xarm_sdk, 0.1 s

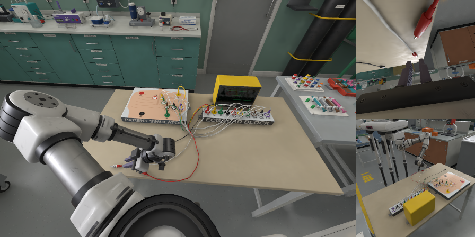R 573 137 867, 20 78 -59, -97 23 -2, 17. Base. Camera 247 -17 1464, 66 -15 -74, -22 -98 0
arm.set_servo_cartesian([573.5, 137.4, 866.8, -178.3, 53.8, -102.2])
arm.set_gripper_position(131)
base.move(0.0, 0.0, 0.0)

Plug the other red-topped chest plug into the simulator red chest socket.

arm.set_servo_cartesian([581.1, 160.9, 860.5, -178.3, 53.8, -100.0])
base.move(0.1, 0.1, 0.0)
